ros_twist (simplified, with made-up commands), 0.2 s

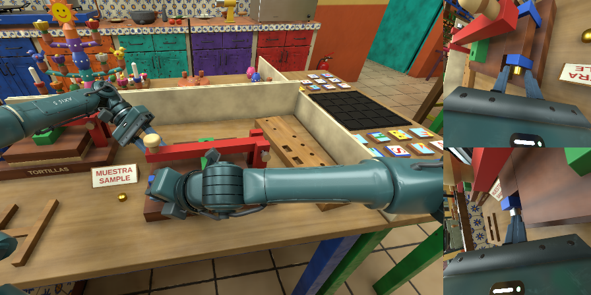R 337 259 68, 16 78 -60, 34 -62 -71, 0. L 470 341 68, -13 -78 -61, -34 61 -71, 32. Base. Head 20 38. Camera 110 29 425, 74 27 -61, 34 -94 0

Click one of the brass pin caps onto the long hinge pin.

right_twist: {linear: {x: 0.000, y: 0.000, z: 0.000}, angular: {x: 0.00, y: 0.00, z: 0.00}}
right_gripper: {position: 0.000}
left_twist: {linear: {x: 0.049, y: 0.023, z: -0.001}, angular: {x: 0.00, y: 0.00, z: 0.00}}
left_gripper: {position: 0.032}
cmd_vel: {linear: {x: 0.000, y: 0.000}, angular: {z: 0.00}}
head: {pan: 0.00, tilt: 0.00}
